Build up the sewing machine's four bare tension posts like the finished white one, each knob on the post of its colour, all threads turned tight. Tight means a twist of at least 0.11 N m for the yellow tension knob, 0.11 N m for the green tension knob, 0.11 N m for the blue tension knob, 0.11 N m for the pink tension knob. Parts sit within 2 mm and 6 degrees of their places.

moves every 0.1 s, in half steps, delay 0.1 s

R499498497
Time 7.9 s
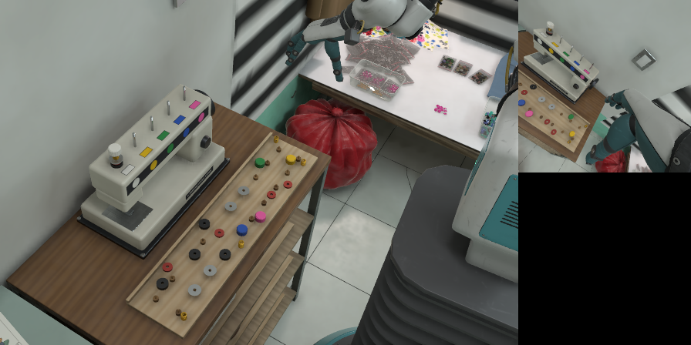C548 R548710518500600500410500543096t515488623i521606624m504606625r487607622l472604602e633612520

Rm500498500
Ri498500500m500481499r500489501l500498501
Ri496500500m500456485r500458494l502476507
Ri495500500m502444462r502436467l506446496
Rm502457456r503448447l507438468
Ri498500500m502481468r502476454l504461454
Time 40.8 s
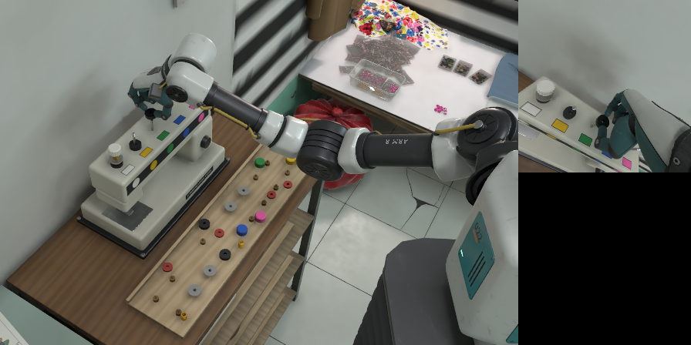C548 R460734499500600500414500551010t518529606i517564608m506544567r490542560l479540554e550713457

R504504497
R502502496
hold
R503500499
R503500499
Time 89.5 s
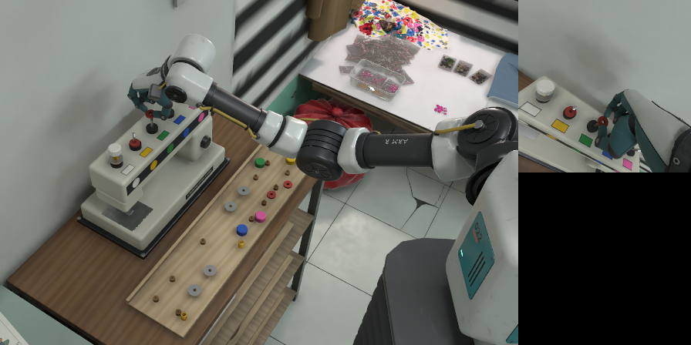C548 R460734500500600500414500551008t518530607i518562608m507544564r490543557l478542552e550713457

hold
R502500496
R504502497
R505504496
R504502497
R502502496
hold
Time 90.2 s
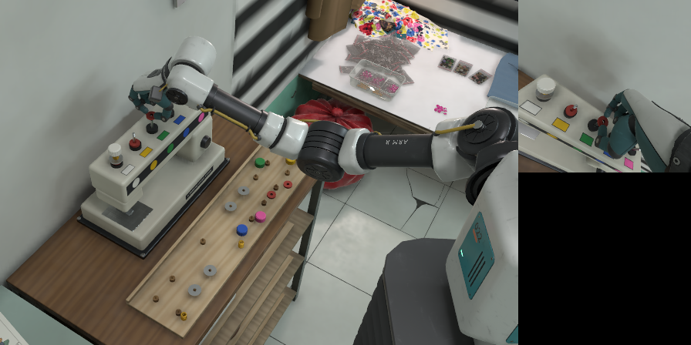C548 R460736499500600500414500551008t518530607i518562608m507544564r490543557l478542552e551713457

R502500496
R503498499
R503500499
R503502499
R504506497
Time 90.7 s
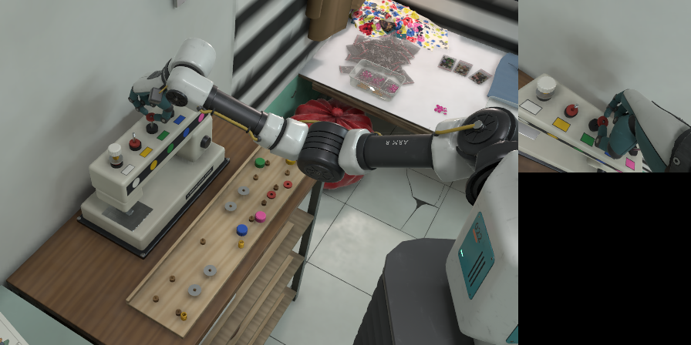C548 R460737499500600500414500551008t518530607i518562608m507544564r490543557l478542552e551713457

R502508496
R502508496
R501508498
R503510499
R504510497
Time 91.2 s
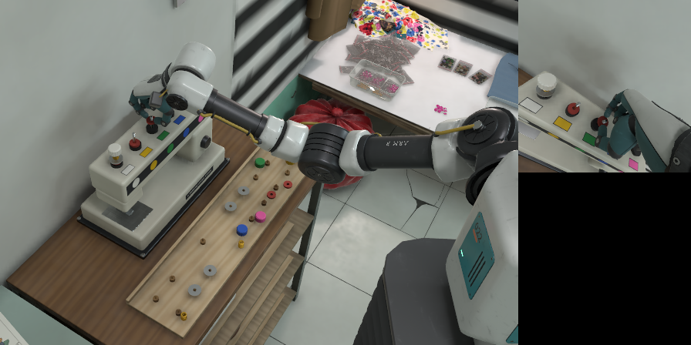C548 R460739499500600500414500551008t518530607i518562608m507544564r490543557l478542552e551714457

R504510497
R502508496
R501508498
R501508498
R503506499
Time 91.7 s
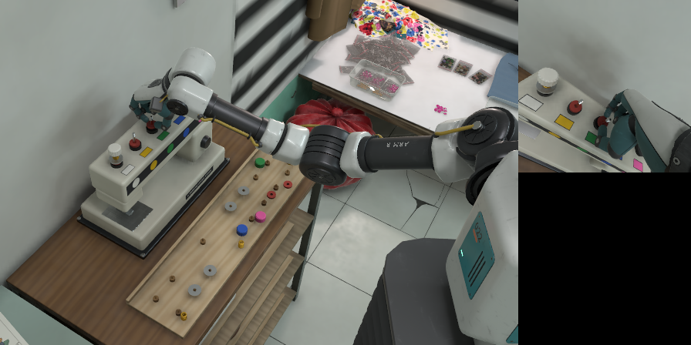C548 R460743499500600500414500551008t518530607i518562608m507544564r490543557l478542552e552715456

R504504497
R504500497
hold
hold
Rt499501499i500498500
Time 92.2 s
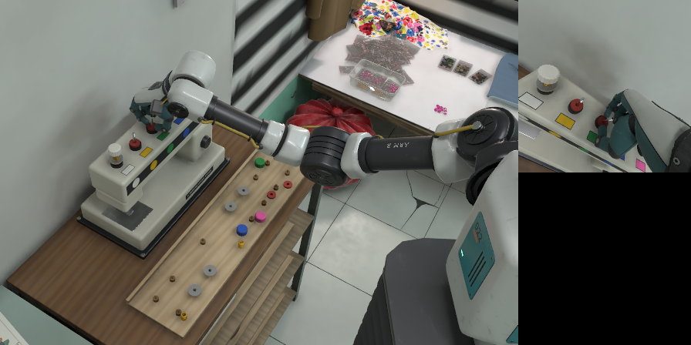C548 R460744499500600500414500551008t518530607i518562608m507544564r490543557l478542552e552716456

Rt500500501i500499500
Rt500498500i500502500
Rt500495501i500504500
Rt500494500i499507500m500500502r500499502l500500501
Rt500497500m500499506r500498503l501498503
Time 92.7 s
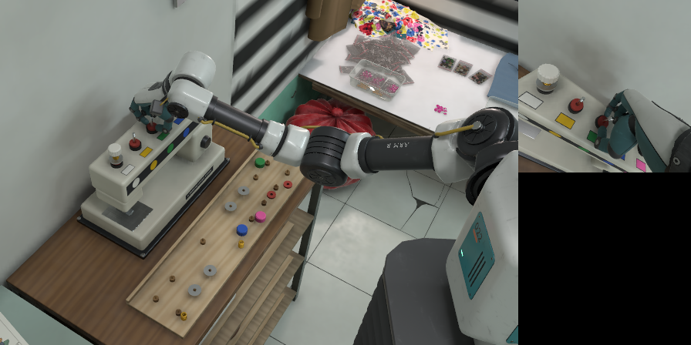C548 R460744499500600500414500551013t518527607i518565608m507544564r490543557l478542552e552716456

R502496496t499499499m500499507r500499503l500499502
Rm500500506r500497504l501498504
R502488496m500500504r500498504l501498503
R503472499m500500503l501499503
R510458498r500500502l500500502
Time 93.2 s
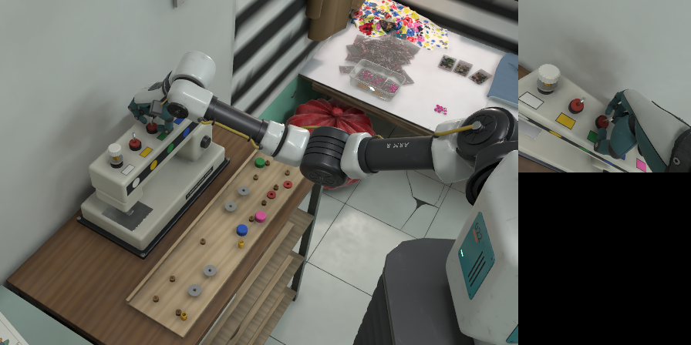C548 R460744499500600500414500551016t517525607i517569608m507543573r490539563l479539557e552716456

R527452496r500500502
R556468493l500500502
R587492489r500501501
R608520488r500501501
R613536487
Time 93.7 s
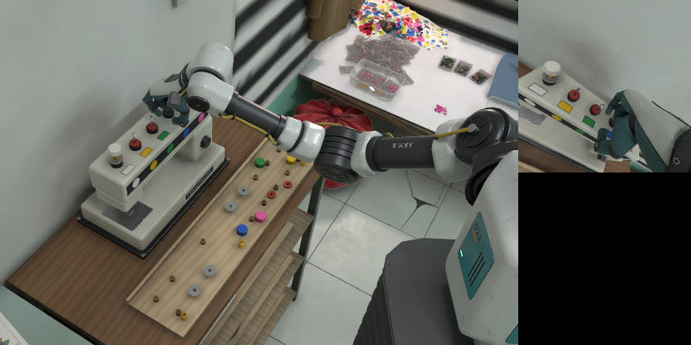C548 R471738498500600501414499551016t517525607i517569608m507543574r491540565l479539560e560720462

R610544488
R605550485
R601556487
R598562490
R593568494
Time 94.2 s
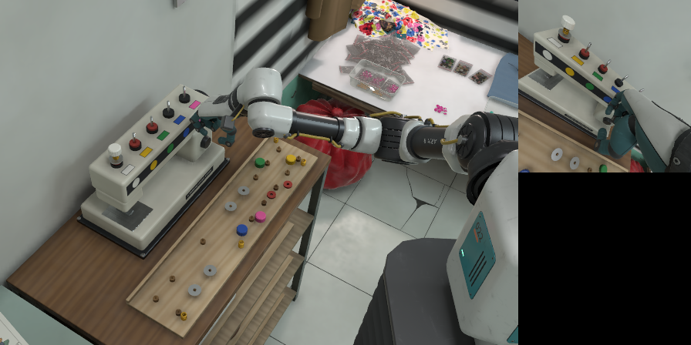C548 R496750496500600501414499551016t517525607i517569608m507543574r491540566l479539560e592724478

R590572497
R589576499
R586576500
R580580501
R576586501
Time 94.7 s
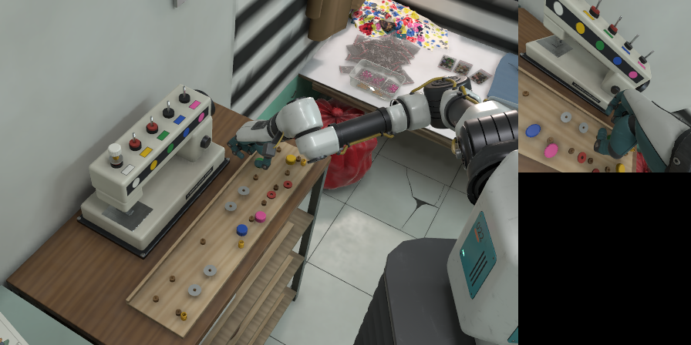C548 R517768496500600500414500551016t517525607i517569608m507543574r491540566l479539560e617707492

R567586501
R552580500
R534566500
R521554499
R510538498
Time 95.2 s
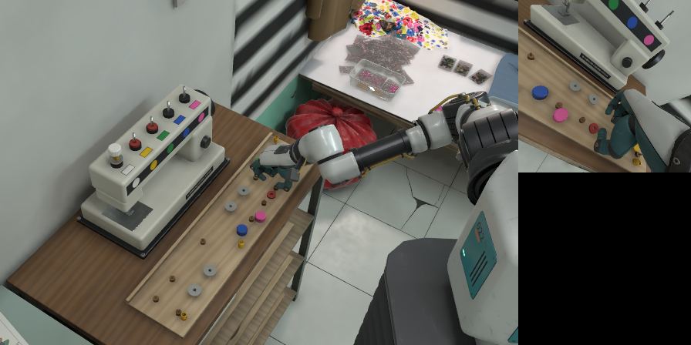C548 R530787497500600500414500551016t517525607i517569608m507543574r491540566l479539560e629713486

R503526499
R498512499
hold
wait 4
R496498498
hold
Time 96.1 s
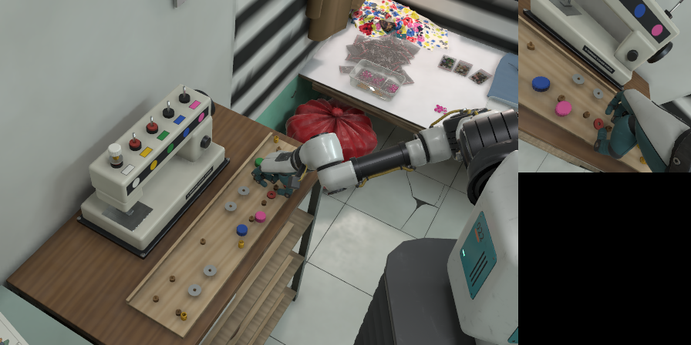C548 R531792497500600500414500551016t517525607i517569608m507543574r491540566l479539560e630719481

hold
hold
R500506500
R500514500
R500520500
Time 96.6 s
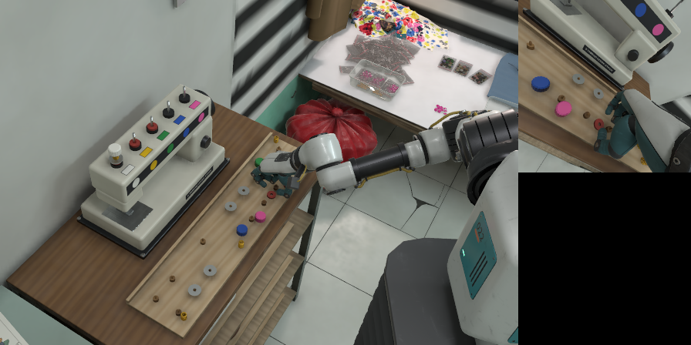C548 R531793497500600500414500551016t517525607i517569608m507543574r491540566l479539560e629720480

R498518499
R499514497
R499510497t501505500i501494500
R499504497
hold
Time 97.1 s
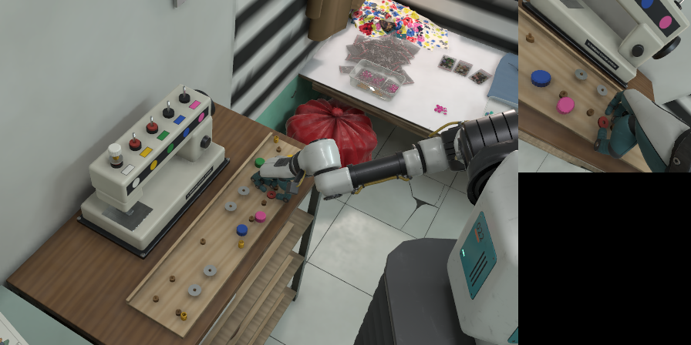C548 R531797497500600500414500551013t517527607i518566608m507543574r491540566l479539560e629724476

Rt500502500i500494500
Ri500495500
Rt500498499i500499499
Rt500500499i500498498m500500499r500500499l500500499
Rt500503498i500498498m500500497r500500497l501500497
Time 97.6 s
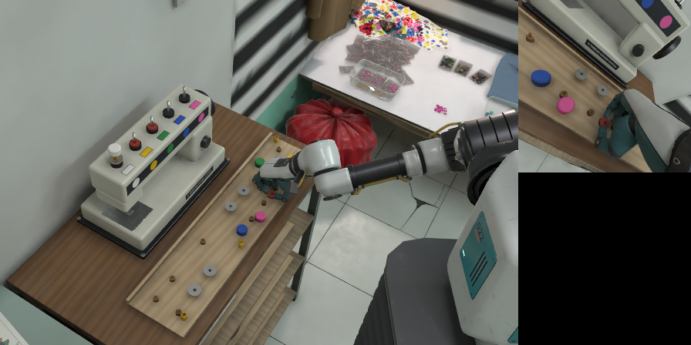C548 R531797497500600500414500551009t517528606i518561608m507543574r491540566l479539560e629724476

Ri501496498
Rm500500497r500500497
R498494499i501495498m500500497r500500497l500500497
R498486499m500500497
R496472500m500500497r499500497
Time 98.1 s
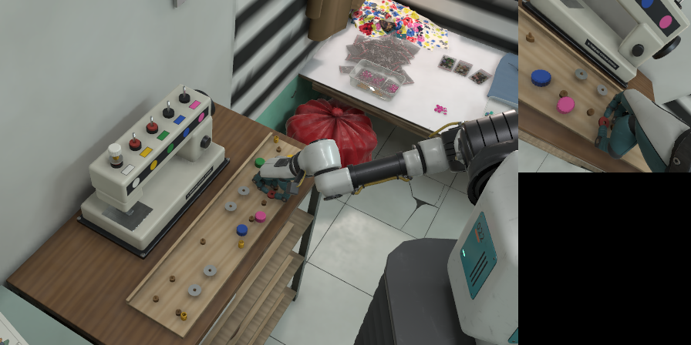C548 R531797497500600500414500551008t518530606i518562608m507543570r491540561l479539556e629724476

R491456500m500500497l500501498
R478438502
R463424506m500501498r500501498
R443416511
R425410515m500501498r500501499l500501499
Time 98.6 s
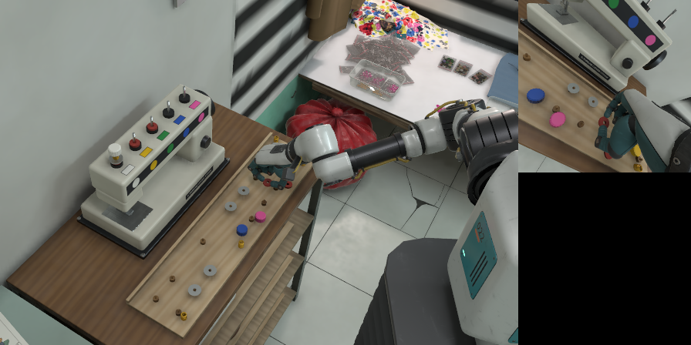C548 R526785498500600500414500551008t518530606i518562608m507544566r490540559l479540553e627716484

R415408516
R416408515
R417406516r500502499
R419404516
R419404516
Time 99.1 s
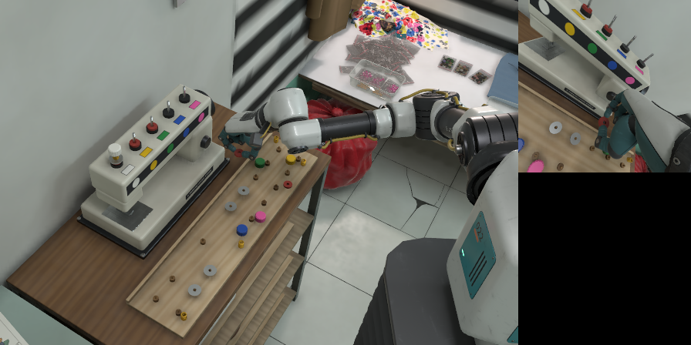C548 R507763502500600500414500551009t518530606i518562608m507545564r490542557l478541553e612714488

R417404516
R416410519
R410414521502502501500
R407422523
R407432523
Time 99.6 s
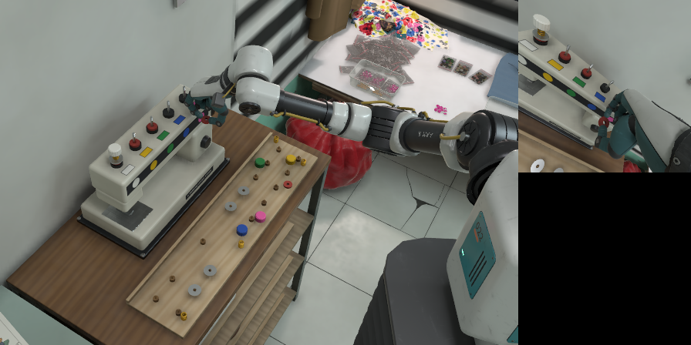C548 R487742508500600500414500551009t518530606i518562608m507545564r490543557l478541552e586719480

R416448524
R428464521
R447480515
R465490511
R481496506
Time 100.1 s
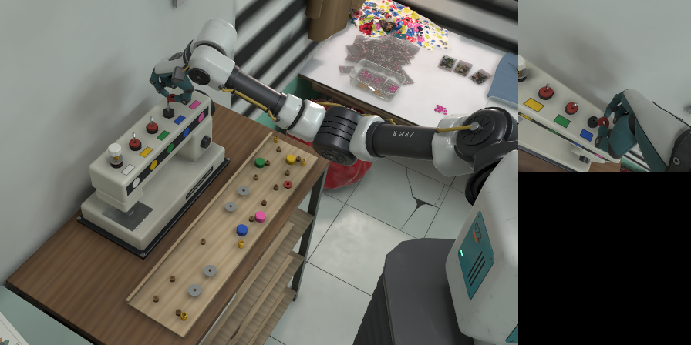C548 R469734512500600500414501551009t518530606i518562608m507545564r490543557l478541552e559713468

R494498503
R501502498499500502500
hold
hold
hold
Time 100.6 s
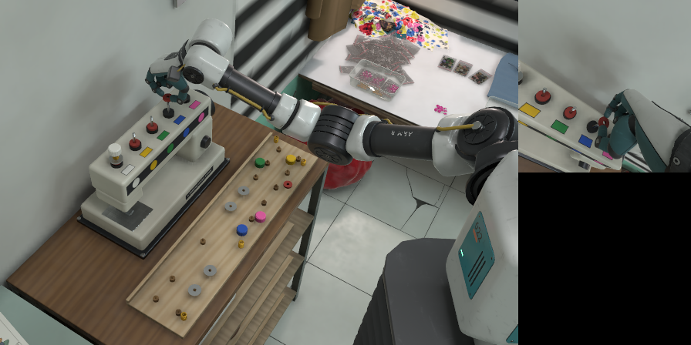C548 R467734513500600500414500551009t518530606i518562608m507545564r490543557l478541552e556711467

hold
hold
R504494497
R505494498
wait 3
R502496496
R503498495
R502502492
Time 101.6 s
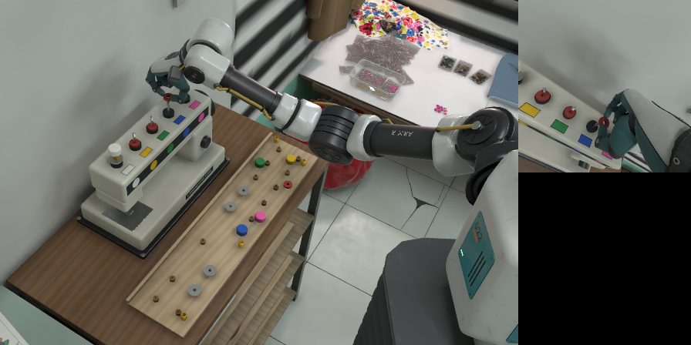C548 R467734513500600500414500551009t518530606i518562608m507545564r490543557l478541552e557711467

R502504492
R503504495
R502502496
hold
R501500498
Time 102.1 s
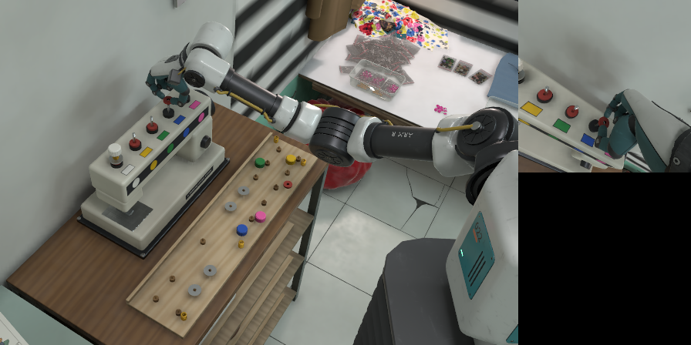C548 R467736512500600500414500551009t518530606i518562608m507545564r490543557l478541552e557712467

hold
R504500497
R504498497
R504500497
R503502499
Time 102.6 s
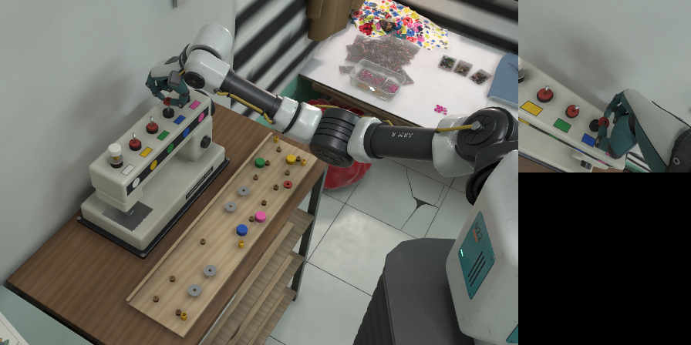C548 R467737512500600500414500551009t518530606i518562608m507545564r490543557l478541552e557713466

R504506497
R502508496
R502508496
R501508498
R503510499
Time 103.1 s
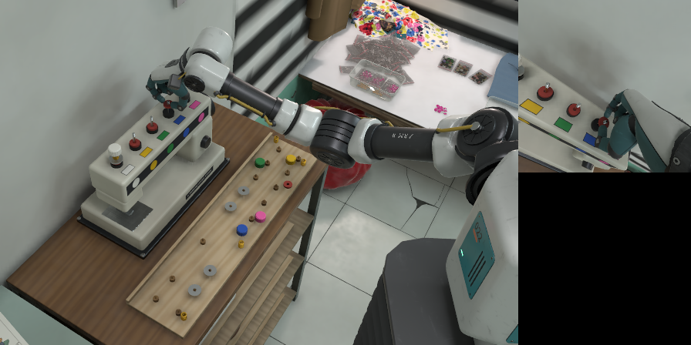C548 R467739512500600500414500551009t518530606i518562608m507545564r490543557l478541552e558713466

R504510497
R504510497
R502508496
R501508498
R502508496
